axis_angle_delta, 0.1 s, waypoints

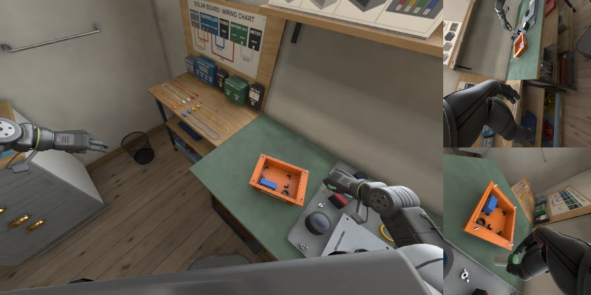R 339 -428 977, 19 -32 -93, 86 51 0, 8, tips 13 25 105, 13 53 105, 5 38 53, -8 35 47, -18 35 43. L 496 402 1091, 42 3 -91, -9 100 0, 56, tips 13 -5 105, 20 -74 106, 5 -74 106, -8 -34 55, -18 -33 50. Base. Head -5 52. Camera 126 -6 1536, 61 -5 -79, -9 -100 0

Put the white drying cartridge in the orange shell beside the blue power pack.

right position: 1.5 4.5 -0.1; rotation: -0.05 -0.09 0.99 9.8; gripper: 0.0; thumb: 0.2 1.8 -0.6; index: 0.3 -1.7 -0.6; middle: 0.0 0.0 0.0; ring: 0.0 -0.1 0.1; little: 0.0 -0.1 0.1
left position: 0.0 -0.1 0.0; rotation: -0.97 -0.11 -0.23 0.1; gripper: 5.6; thumb: 0.0 0.0 0.0; index: 0.0 0.0 0.0; middle: 0.0 0.0 0.0; ring: 0.0 0.0 0.0; little: 0.0 0.0 0.0
base: 0.0 0.1 0.1
